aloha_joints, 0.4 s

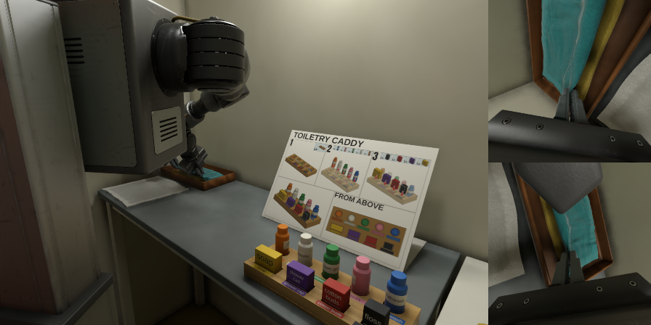R joints 84 -6 -120 69 -55 -35 -76, 662 -11 856, 64 -6 -77, 67 -45 59, 4. L joints 85 10 -124 61 -31 -20 26, 759 140 857, 63 -5 -77, -67 45 -58, 4. Torso joints 775. Camera -442 -410 1219, 95 18 -27, 19 -98 -1
[1.476, 0.173, -2.165, 1.063, -0.546, -0.342, 0.457, 0.04, 1.462, -0.104, -2.091, 1.201, -0.956, -0.617, -1.325, 0.04, 0.775]

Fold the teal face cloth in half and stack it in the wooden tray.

[1.475, 0.172, -2.165, 1.061, -0.546, -0.340, 0.456, 0.18, 1.463, -0.099, -2.088, 1.204, -0.950, -0.612, -1.328, 0.18, 0.775]
